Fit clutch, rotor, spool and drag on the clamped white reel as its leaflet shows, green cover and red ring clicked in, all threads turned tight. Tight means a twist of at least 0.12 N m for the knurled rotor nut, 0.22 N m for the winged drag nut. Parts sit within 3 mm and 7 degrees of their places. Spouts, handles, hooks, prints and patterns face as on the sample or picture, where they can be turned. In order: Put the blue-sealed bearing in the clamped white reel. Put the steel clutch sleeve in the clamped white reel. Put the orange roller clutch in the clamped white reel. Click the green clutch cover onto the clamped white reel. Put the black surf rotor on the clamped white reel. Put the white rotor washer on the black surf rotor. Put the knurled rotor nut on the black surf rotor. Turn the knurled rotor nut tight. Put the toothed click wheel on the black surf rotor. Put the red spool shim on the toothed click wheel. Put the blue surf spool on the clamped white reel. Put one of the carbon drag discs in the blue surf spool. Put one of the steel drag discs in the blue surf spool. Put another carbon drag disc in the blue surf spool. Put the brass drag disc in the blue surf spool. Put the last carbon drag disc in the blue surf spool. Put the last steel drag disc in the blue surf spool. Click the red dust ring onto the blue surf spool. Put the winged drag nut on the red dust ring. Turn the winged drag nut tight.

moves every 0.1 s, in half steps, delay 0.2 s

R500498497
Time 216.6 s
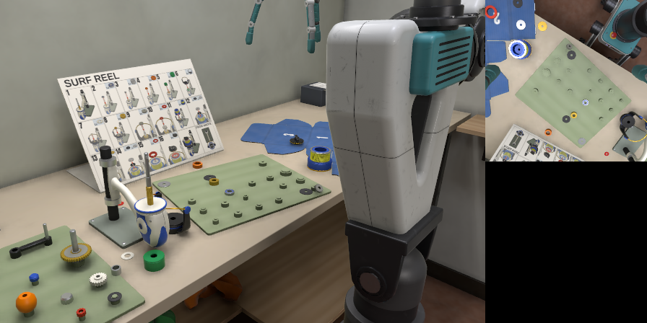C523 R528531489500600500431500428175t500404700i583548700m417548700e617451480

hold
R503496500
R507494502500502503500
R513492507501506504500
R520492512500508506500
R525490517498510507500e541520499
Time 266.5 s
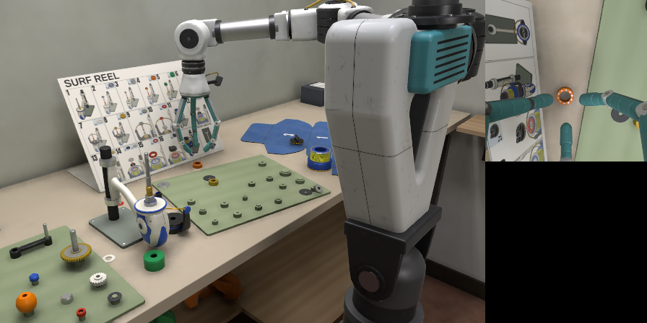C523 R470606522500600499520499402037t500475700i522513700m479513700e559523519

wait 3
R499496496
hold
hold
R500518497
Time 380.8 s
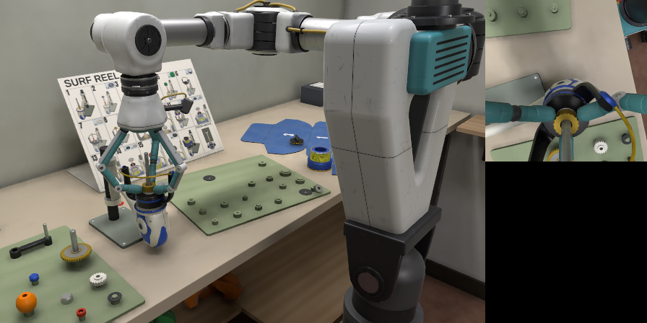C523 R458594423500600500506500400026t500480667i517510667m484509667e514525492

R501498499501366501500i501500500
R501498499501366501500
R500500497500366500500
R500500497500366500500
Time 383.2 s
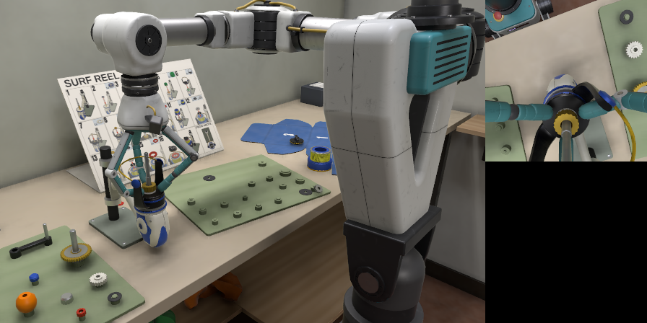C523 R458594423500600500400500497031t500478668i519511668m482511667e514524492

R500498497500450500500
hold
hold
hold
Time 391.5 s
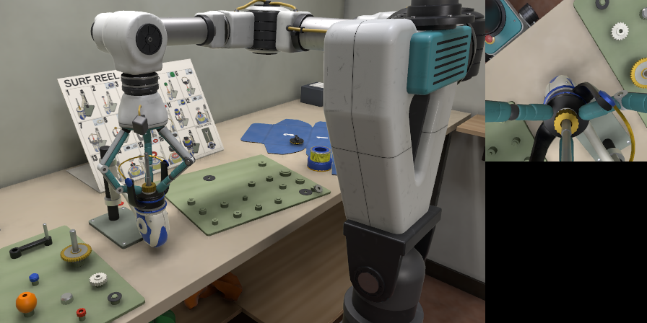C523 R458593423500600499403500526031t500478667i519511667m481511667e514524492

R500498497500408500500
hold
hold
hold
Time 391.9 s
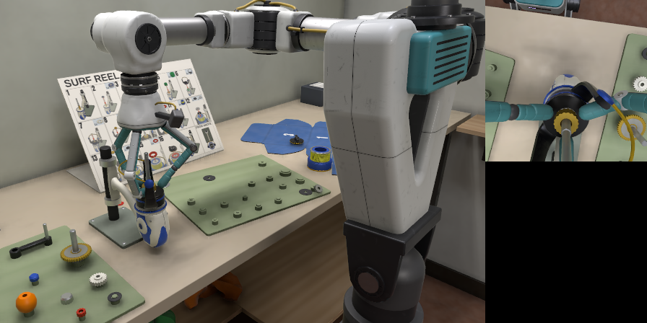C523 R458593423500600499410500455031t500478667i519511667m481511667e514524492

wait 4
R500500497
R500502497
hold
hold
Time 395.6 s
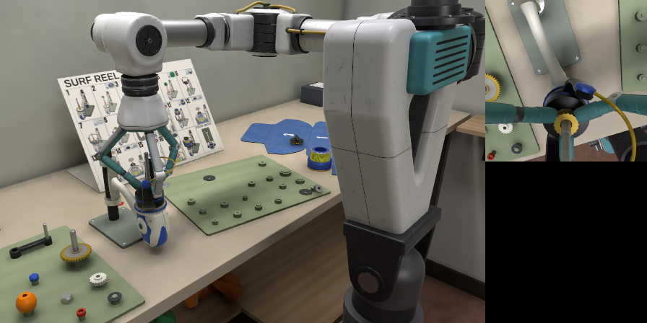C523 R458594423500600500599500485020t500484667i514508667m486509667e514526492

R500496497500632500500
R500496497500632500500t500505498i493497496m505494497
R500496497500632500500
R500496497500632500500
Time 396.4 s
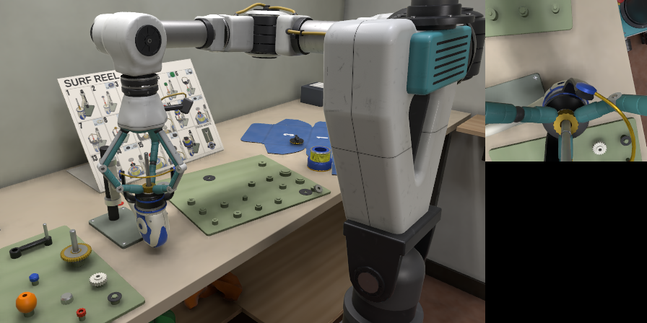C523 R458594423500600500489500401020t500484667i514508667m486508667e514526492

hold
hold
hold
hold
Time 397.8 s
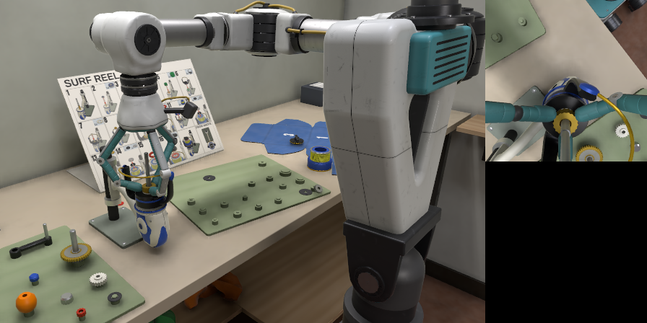C523 R458593423500600500461500408023t500482668i515509667m484508668e514525492

R500500497500372500500i503501500m497502500
R500498497500368500500m498501500
R500498497500366500500
R500498497500366500500
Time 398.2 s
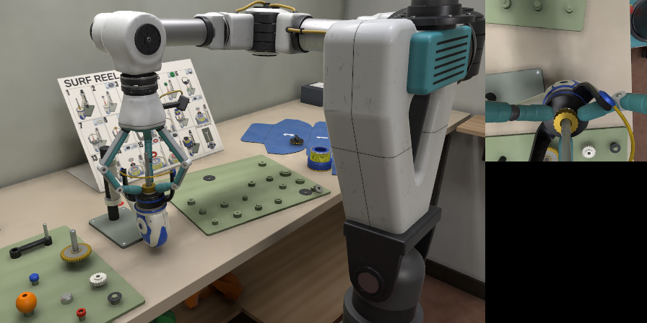C523 R458593423500600500525500403029t500479667i518510667m481510667e514525492

R500498497500364500500
R500498497501364501500t500499500
R500498497501364501500
R500500497500366500500t500500501m500501500
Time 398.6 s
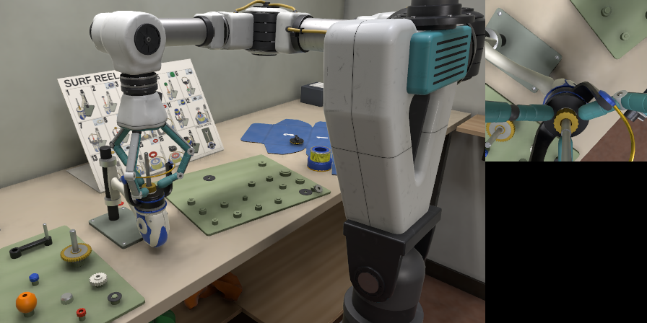C523 R458593423501600500586499449030t500479667i518510667m481510667e514525492

R500500497500366500500
R500500497500366500500
R501498499500364500500
R501498499500366500500
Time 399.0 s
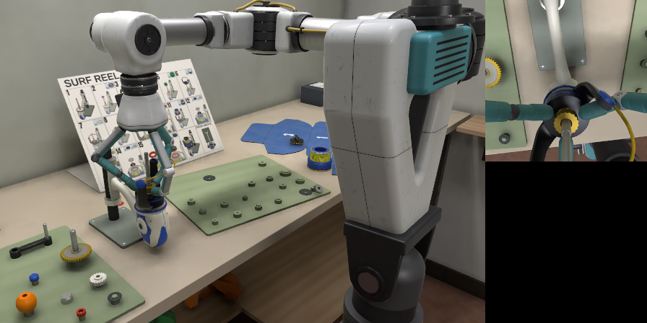C523 R458593423500600500597500524030t500478668i518510667m481511667e514524492

R500498497500366500500
R500498497500366500500
R500498497500364500500
R500498497500364500500
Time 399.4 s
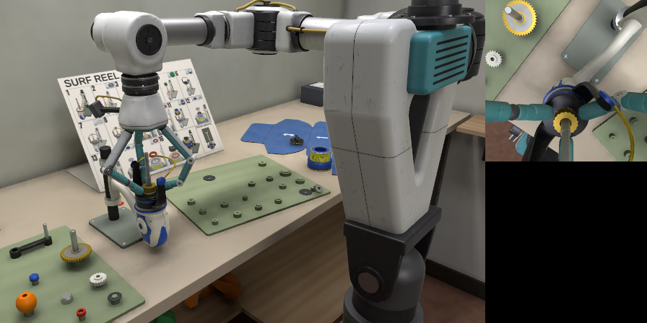C523 R458593423500600500552500585030t500479668i518511667m481511667e514524492

R500498497500366500500
R500498497500366500500
R500498497500366500500
R500498497500364500500
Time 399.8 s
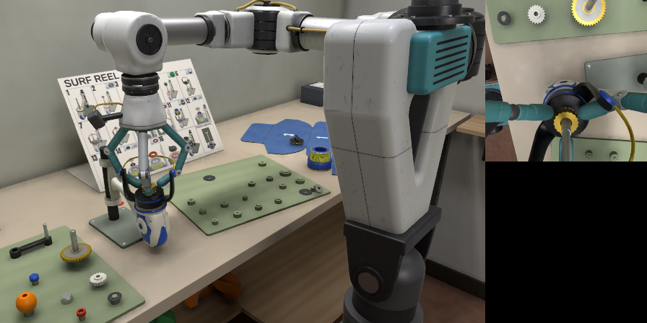C523 R458593423500600500477500597030t500479668i518510667m481511667e514524492

R500498497500364500500
R500498497500366500500
R500498497500366500500
R500498497500366500500
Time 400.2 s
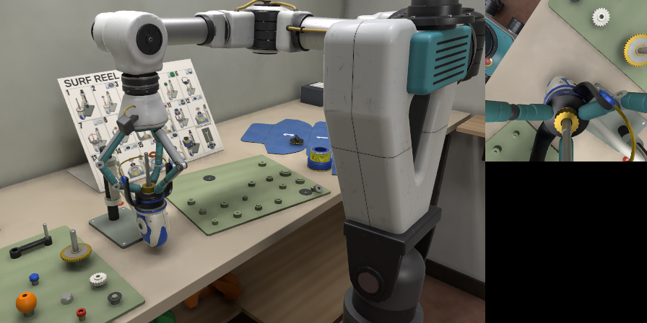C523 R458593423500600500415500552030t500479668i518511667m481511667e514524492

R500500497500364500500
R500500497500372500500
R500500497500408500500
R500498497
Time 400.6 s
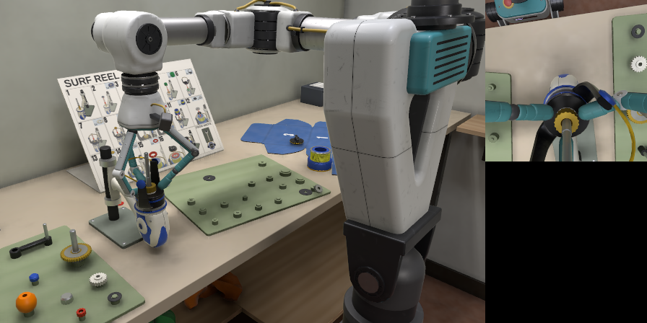C523 R458593423500600499403500477030t500479668i518511667m481511667e514524492

hold
hold
hold
hold
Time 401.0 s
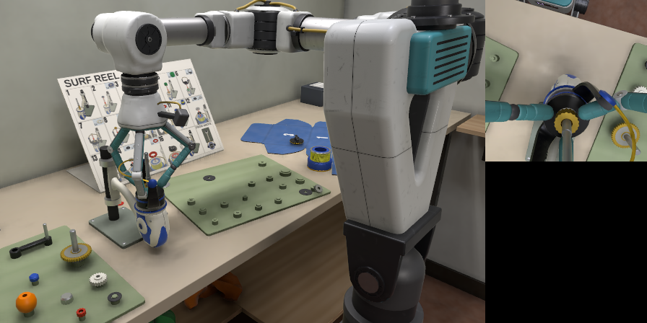C523 R458593423500600499414500449030t500479668i518511667m481511667e514524492

hold
hold
R500500497
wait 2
Rt500505500i496498501m504497501
R501498496500504500500m508495501
R501498496500512500500t500505500i496498500m504498500
R500498497500524500500t500502500i495497500
R500500497501550499500t500502498i497498498m503498497
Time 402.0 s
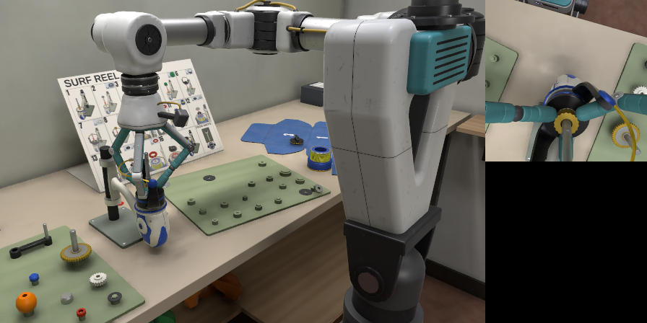C523 R458593423500600499413500450022t500483668i515509668m485508669e514524492

R500500497501578499500t500505497i495497496m507496496
R500500497501606499500
R500498497501624501500t500504498i495498497
R500498497501634501500m505496498
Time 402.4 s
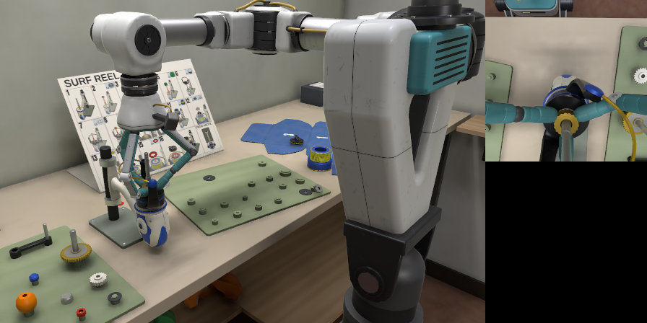C523 R458594423501600499402500479020t500484667i515508667m486508667e514524492

R500498497501638501500t500505497i494498497m506495497
R500498497500638500500i493497497
R500498497500640500500t500506497i492496496m507495496
R500498497500640500500
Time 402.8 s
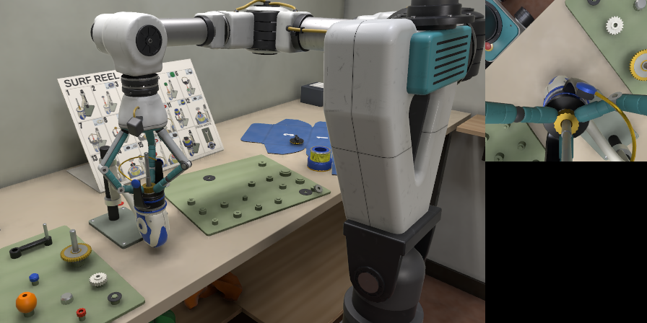C523 R458594423500600500415500553020t500484667i514508667m486508667e514524492

R500496497500640500500
R500496497500640500500
R500496497500632500500
R500498497500596500500
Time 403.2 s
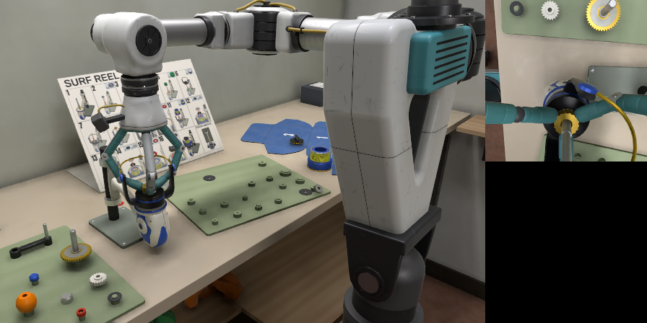C523 R458594423500600500480500598020t500484667i514508667m486508667e514524492

hold
Rt500505498i494497497m506495497
Rt500504498i495498498m505496497
hold
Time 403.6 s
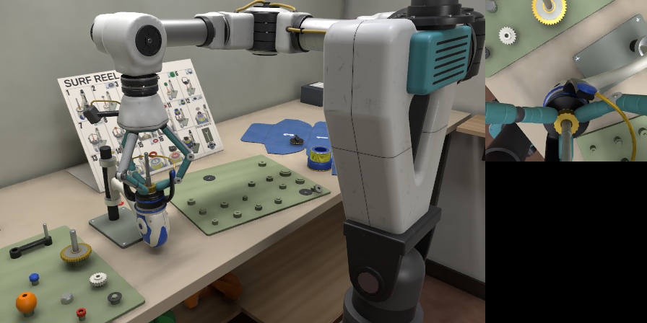C523 R458594423500600500531500595020t500484667i514508667m486508667e514525492

hold
R501496499501544501500
R501496499501590501500t500506497i492496496m508495496
R500498497500624500500t500507496i491496495m509494495
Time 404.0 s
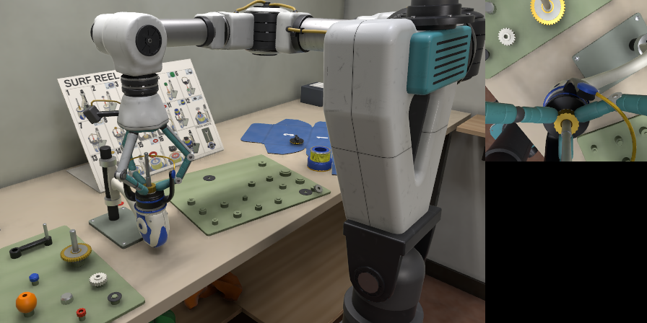C523 R458594423500600500532500595020t500484667i514508667m486508667e514525492

R500498497500628500500
R500498497500592500500t500509495i489495494m510493494
R500496497500550500500i488494494m512493494
Ri490495494m510493494
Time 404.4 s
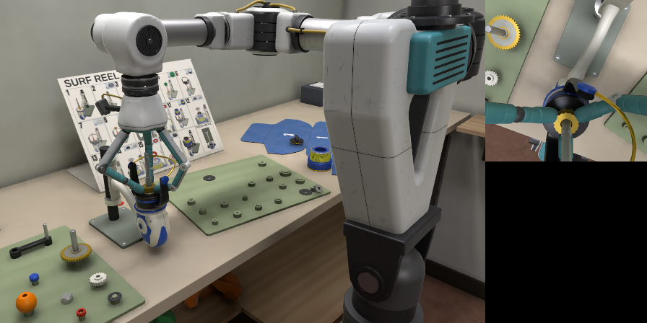C523 R458594423500600500583500556019t500484667i514508667m486508667e514525492

Rt500508496i490495495
Rt500509495i489495494m511493494
Rt500510495i487494493m512492493
Rt500510494m513491492
hold
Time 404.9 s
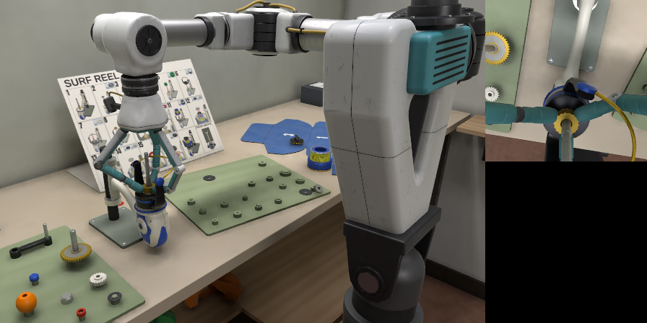C523 R458594423500600500590500544019t500485667i514508667m486508667e514525492

hold
R501494499
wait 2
R501494499500546500500
R500496497500590500500
R500496497500624500500
R500496497500628500500
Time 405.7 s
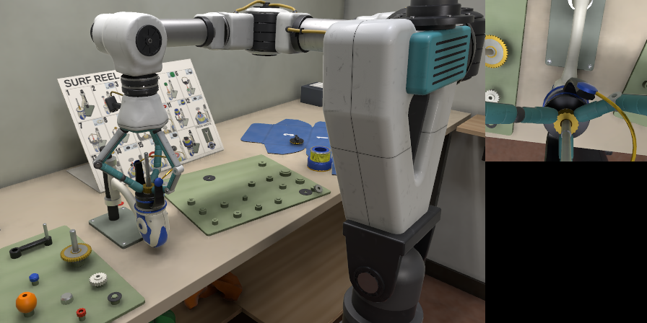C523 R458594423500600500594500533019t500484666i514508667m486508667e514525492

R501496499500594500500i485495492
Ri484497492m511488492
Rt500510495i483499492m510485492
hold
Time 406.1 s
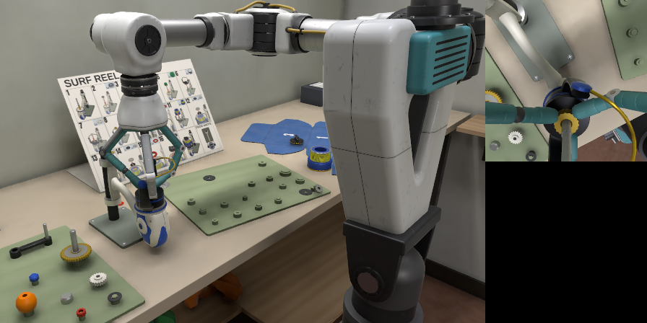C523 R458594423500600500595500470020t500485666i516504667m488512667e514525492

Ri483501492m509484491
hold
R501496496501504501500t500515491i478497488m515480486
Rt500518489i476493486m518479484
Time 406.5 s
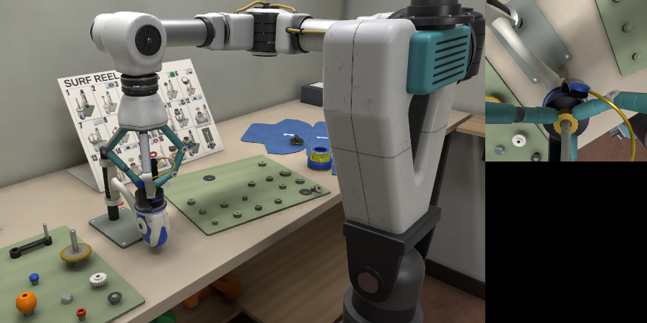C523 R458594423500600500594500467019t500484666i515506667m488512668e514525492

R500496497500520500500i476493485m519479483
R500496497500546500500i475494485m519478483
R500496497500554500500
R500496497501542501500
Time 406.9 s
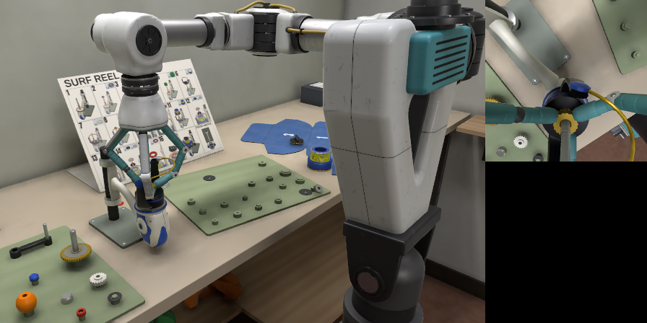C523 R458594423500600500592500461019t500485666i514506667m488511667e514525492

Ri474497485m517475482
hold
Ri473498486m516474483
R499496496500502500500
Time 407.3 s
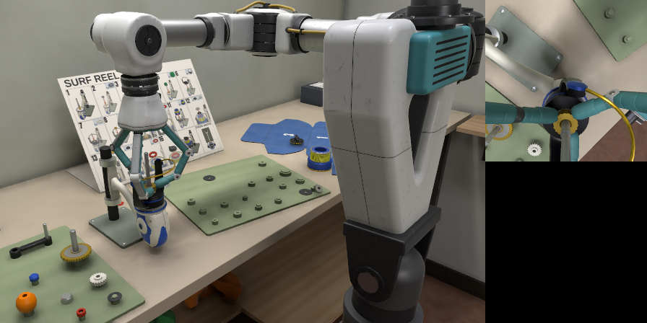C523 R458594423500600500582500443020t500484666i515504667m489513667e514525492

Ri474500486m516473483
hold
R497496494501504501500t500518489i474501486m516472482
R499496493501518501500
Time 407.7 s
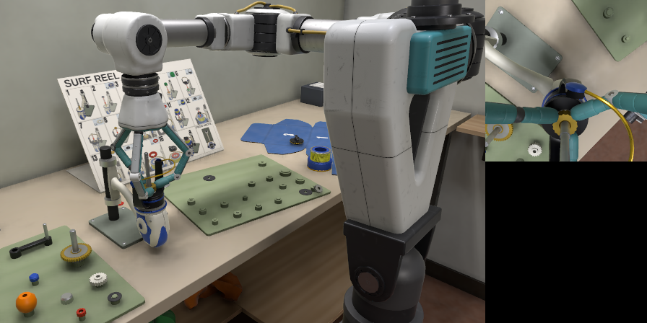C523 R458594423500600500582499443019t500485666i514504667m488513667e514525492

R499496493501532501500i474502486m516471482
R497496494501530499500
R497496494i474503487m515469482
hold
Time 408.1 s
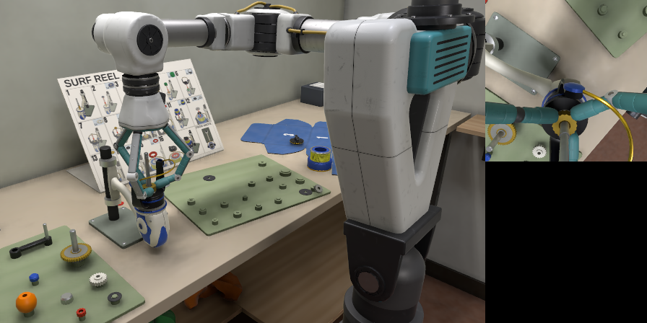C523 R459594423500600500576500435019t500485666i514504667m488514667e514525492

R497496494501504501500
Ri474505487m514469481
hold
hold
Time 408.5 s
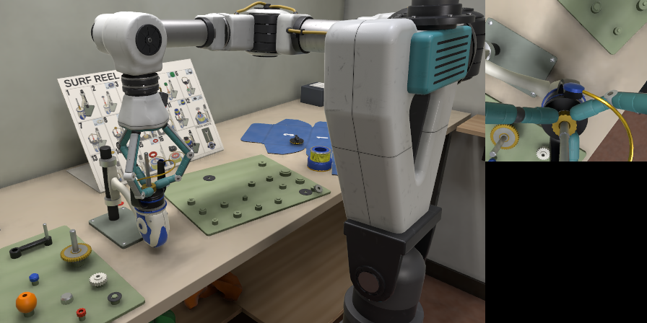C523 R459594423501600500573499432019t500485666i514504667m488514667e514526492

Rt500510495i491495495m509485492
R499496499503500500500t500501500i514490506m500502501
R500496500501498501500t500500499i520497511m499502501
R501498499500488500500t500499499i517499508m497503500
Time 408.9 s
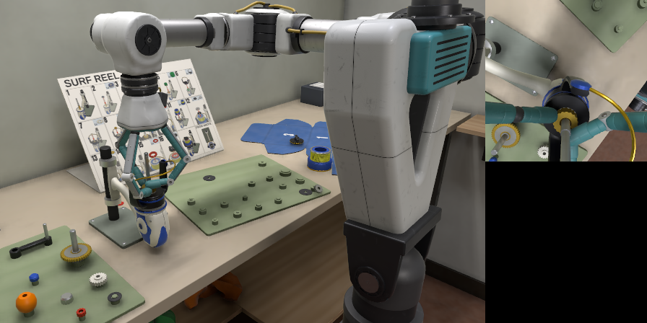C523 R458593423500600500572500431015t500484666i495507658m490512667e514525492

R503502500500450500500t500499499i515500506m497503500
R503504503500408500500t500498500i514500505m497502500
R503504503500376500500t500496501i515503505m495500500
R501504501500362500500t500497501i515503505m495497500
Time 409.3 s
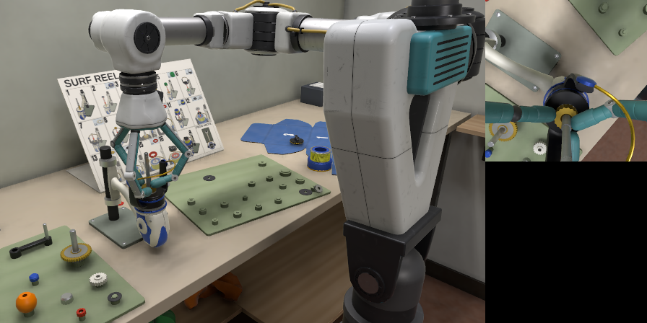C523 R458593422500600500582500443021t500481666i508507663m487515668e513525491

R501504501500358500500i515504506
R500504500500358500500i513504506m498497499
R501500499500358500500i499501500
R501498496500358500500i494499499m500499500
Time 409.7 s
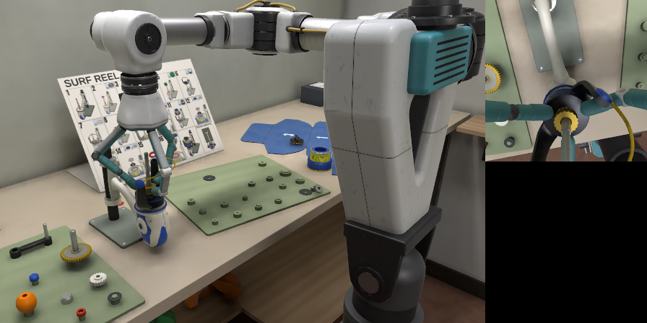C523 R458593423500600500599500517035t500478667i525511669m482513668e514525492

R501498496500358500500i493499498
R500500497500358500500
R500500497500358500500
R500498497500360500500
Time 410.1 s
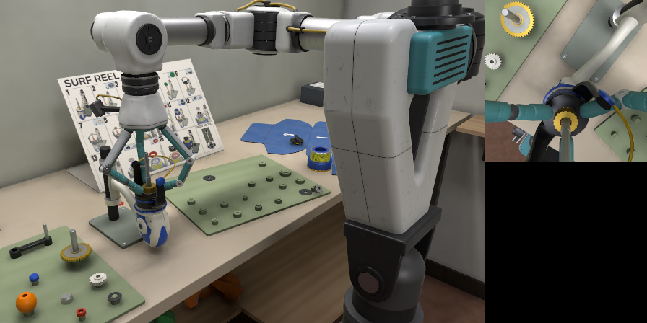C523 R458593423500600500555500584032t500478667i520511668m481511668e514524492

R500498497500360500500
R500498497500360500500
R500498497500358500500
R500498497500366500500
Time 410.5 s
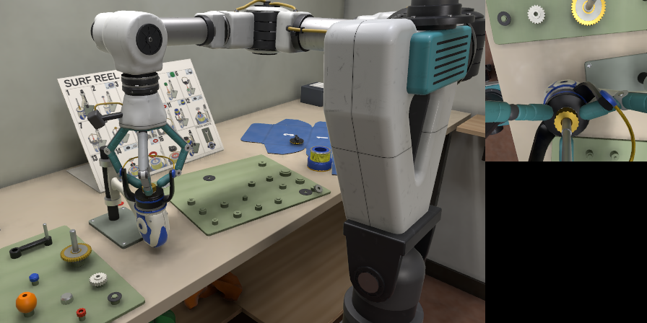C523 R458593423500600500477500597031t500478667i519511667m481511668e514524492

R500498497500404500500
R500498497500448500500
hold
hold
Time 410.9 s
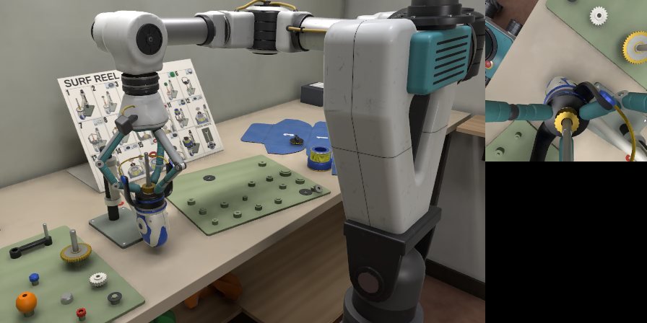C523 R458593423500600500420500560031t500478667i519511667m481511668e514524492

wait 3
R500500497
R500502497
hold
hold
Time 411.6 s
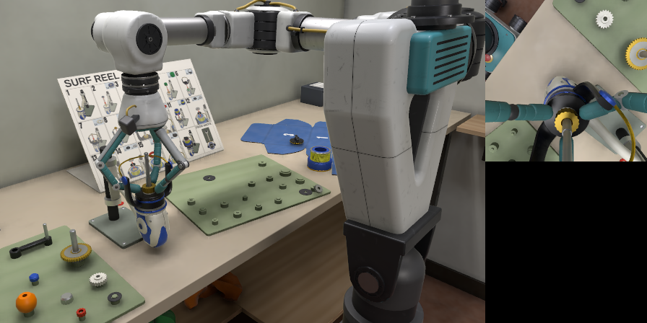C523 R458593423500600500417500556031t500478667i519511667m481511668e514524492

hold
R500496497500510500500
R500492497500520500500
R500490497500526500500
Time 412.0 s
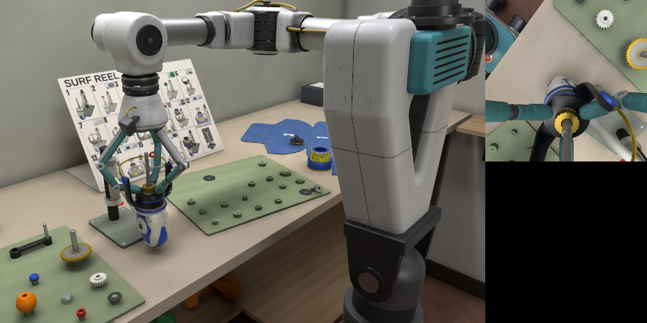C523 R458594423500600500418500557031t500478667i519511667m481511668e514524492

R500490497500528500500
R500492497500520500500
hold
hold
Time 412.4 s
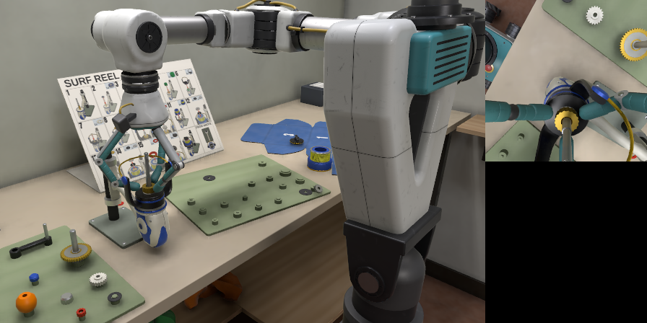C523 R458592423500600499427500568031t500478667i519511667m481511668e514524492

hold
Rt500497500i503501500m497501500
Rt500491500i507504500m492504500
Rt500487515i512507515m488507515
Rt500484530i514508530m486508530
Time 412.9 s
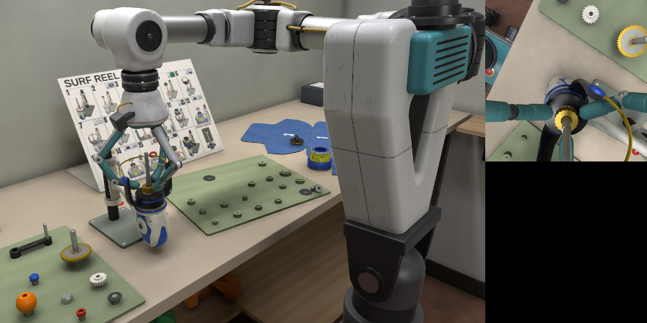C523 R458592423500600499429500570032t500477667i520512667m481511668e514524492

Rt500490526i508505525m492505525
Rt500485514i513507514m487507514
Rt500483504i514508504m486508504
Rt500481501i517509502m484509502
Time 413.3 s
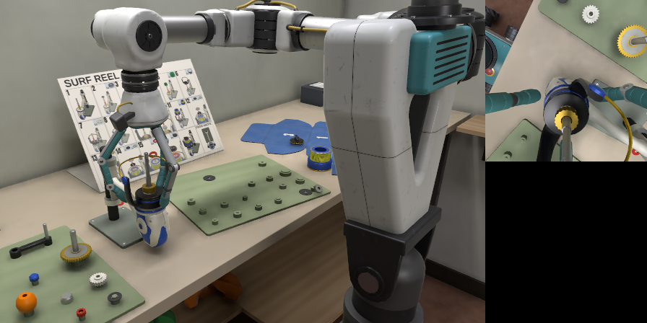C523 R458592423500600499428500570071t500458695i536521695m463521695e514524492

Rt500489500m490506500
Rm495503500
Ri501501500
hold
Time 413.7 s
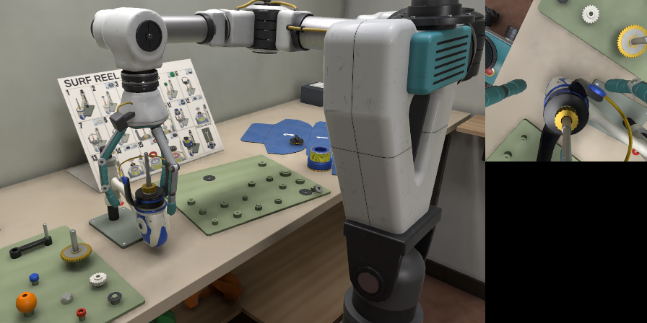C523 R458592423500600499428500570111t500437699i554531699m447531700e514524492

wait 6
R500478497
R500456497
R500428497
R500412497
R500404497
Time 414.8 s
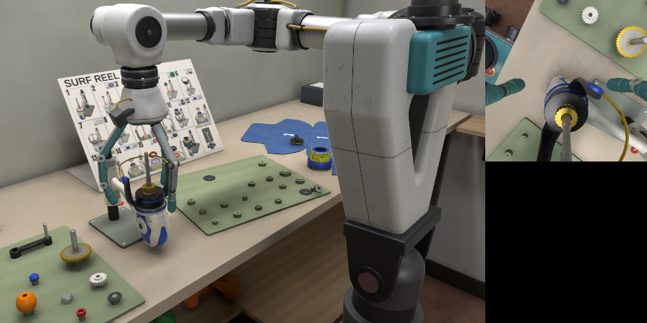C523 R458589423500600499428500570114t500437699i555532699m445532699e514522492

R500410497
R501438496
hold
R500490497
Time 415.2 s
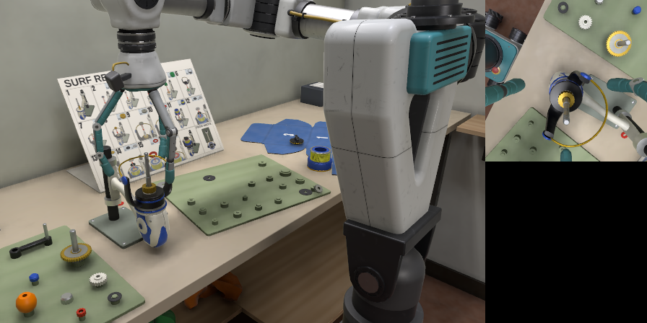C523 R458575423500600499428500570114t500437699i555532699m445532699e514514491

hold
hold
hold
R515490507500510500500t500506500i495497500m505497500
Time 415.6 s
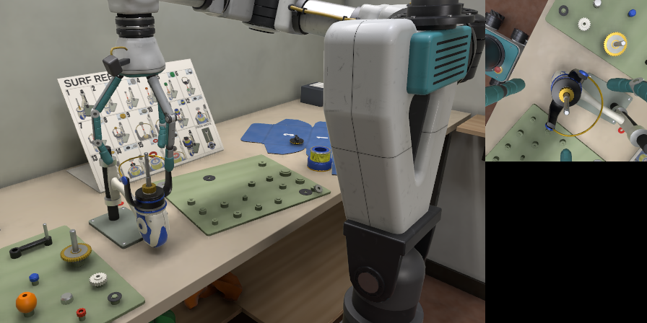C523 R458571423500600499428500570114t500437699i555532699m445532699e514512491

R532484522500520500500t500512500i490494500m510494500
R559484541500532500500t500513500i489494500m510494500
R581490558500540500500t500512500i489494500m510494500
R599498571501544499500t500512493i489494495m511494496
R610504577501542499500t500512485i490494487m510494489
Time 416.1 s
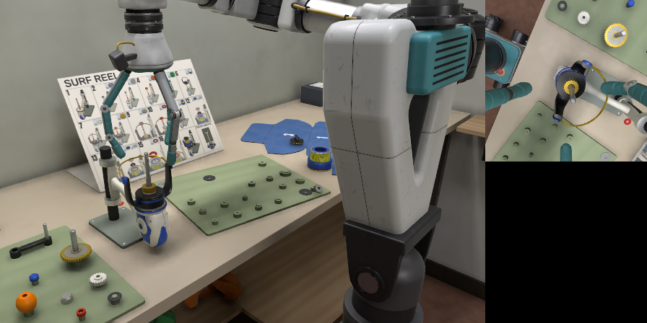C523 R462569426500600499435500576093t500448699i546526699m454526699e518512495

R613510577501540499500t500512475i490494476m510494478
R613518577500540500500t500512476i490494474m510494473
R612530575500542497500t500506490i495497490m506497488e629522564
R609542573500544497500t500506497i493496498m507496498e636524557
